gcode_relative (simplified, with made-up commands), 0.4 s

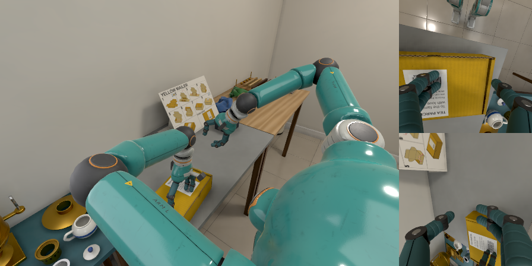R 504 -253 197, 56 7 -83, -82 -10 -56, 39, tips 0 -29 146, 12 27 147, -12 28 146. L 443 -3 101, -3 13 -99, -18 97 14, 95, tips 0 57 146, 12 -56 147, -12 -54 146. Base. Camera 91 332 679, 53 -65 -54, -77 -64 2

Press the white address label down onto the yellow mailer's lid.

T1 G91 G1 X0.0 Y0.0 Z0.0 A0.0 B0.0 C0.0 S39.7
T2 G91 G1 X1.5 Y0.2 Z8.5 A0.0 B0.0 C0.0 S96.1
T2 M100 (middle) 0.0 -1.4 -0.1
